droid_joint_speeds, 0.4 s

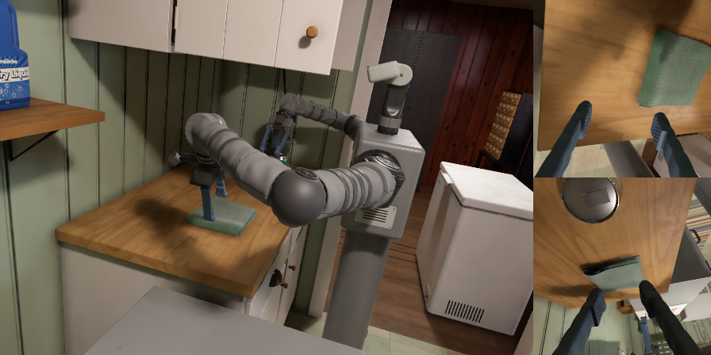R joints 80 83 -67 117 -78 86 106, 423 -274 196, 10 68 -73, -99 14 0, 46. L joints 105 68 -96 113 -91 94 15, 452 257 156, -2 -42 -91, 1 -91 42, 80. Camera 140 1185 579, 18 -93 -32, -96 -23 14

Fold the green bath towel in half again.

[0.00, 0.00, 0.00, 0.00, 0.00, 0.00, 0.00, 0.63, 0.00, 0.00, 0.00, 0.00, 0.00, 0.00, 0.00, 0.36]
